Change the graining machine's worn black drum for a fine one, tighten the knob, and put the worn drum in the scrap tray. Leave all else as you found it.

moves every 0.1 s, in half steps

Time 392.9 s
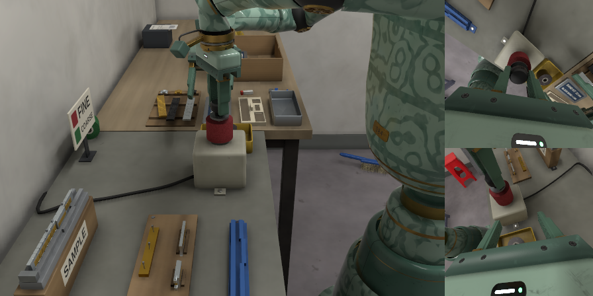C530 R489602478489564424401500514076e554575561 L497598451500600500467500595035e531525389

L501500498500612500500
L502500497501614498500
L502500497501614498500
L502500497501612498500
L502500497501612498500
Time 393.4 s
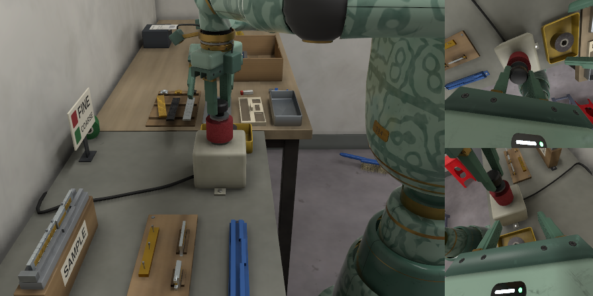C530 R489602478489564424401500514076e554575561 L497598451500600500565500576035e530534387

L502500497501614498500
L504502495501612498500
L504502495502612497500
L504502495501614496500
L502502494501614496500
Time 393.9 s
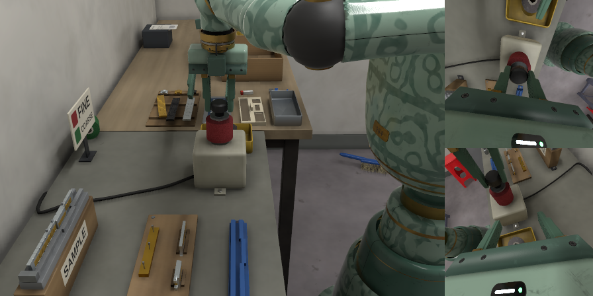C530 R489602478489564424401500514076e554575561 L497598452499600500598501481035e530542387

L502502494500612497500
L502502494500612497500
L502502494500614497500
L502502494500614497500
L501504496500612497500
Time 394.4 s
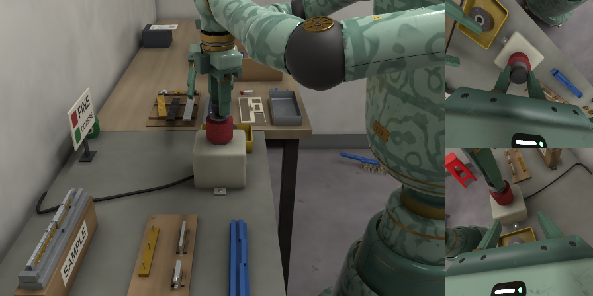C530 R489602478489564424401500514076e554575561 L497598451499600501534501406035e531550387

L501504496500612497500
L501504496500612497500
L502504497500614497500
L502504497501614498500
L502504497501614498500
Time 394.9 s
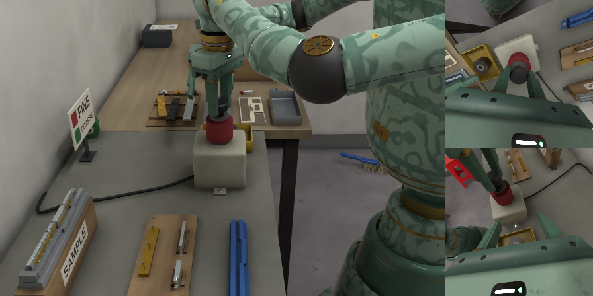C530 R489602478489564424401500514076e554575561 L497598451500600500436500423035e533556389

L502504497501614498500
L503504500501606498500
L503504500501566498500
L503504500501524498500
hold
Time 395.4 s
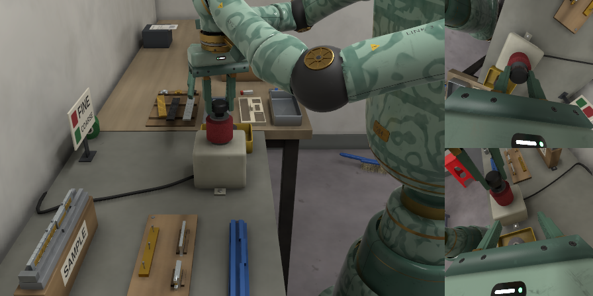C530 R489602478489564424401500514076e554575561 L496598451499600500403499474035e534560391

hold
L500500500500500500500
hold
hold
hold
L500500500500500500500
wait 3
L500500500500492500511
L503502500501452498500
L503502500501412498500
